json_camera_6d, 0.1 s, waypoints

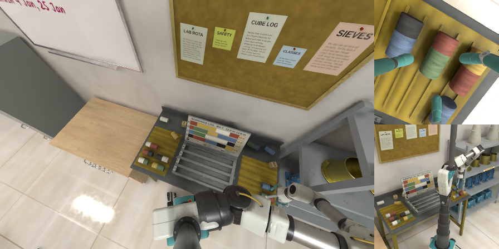R 580 496 971, 0 51 86, -38 80 -47, 75, tips 0 -44 200, 38 22 199, -38 22 199. Base. Head -10 59. Camera 1191, -1 -51 -86
{"arm": {"position": [0.580, 0.496, 0.971], "rotation": [0.927, 0.321, -0.194, -0.375, 0.799, -0.469], "gripper": 0.075, "thumb": [0.000, -0.044, 0.200], "index": [0.038, 0.022, 0.199], "middle": [-0.038, 0.022, 0.199]}, "base": [0.000, 0.000, 0.000], "head": [-0.168, 1.032]}

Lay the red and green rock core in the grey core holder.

{"arm": {"position": [0.584, 0.513, 0.973], "rotation": [0.939, 0.293, -0.178, -0.343, 0.809, -0.478], "gripper": 0.075, "thumb": [0.000, -0.044, 0.200], "index": [0.039, 0.022, 0.199], "middle": [-0.038, 0.022, 0.199]}, "base": [0.000, 0.000, 0.000], "head": [-0.168, 1.032]}
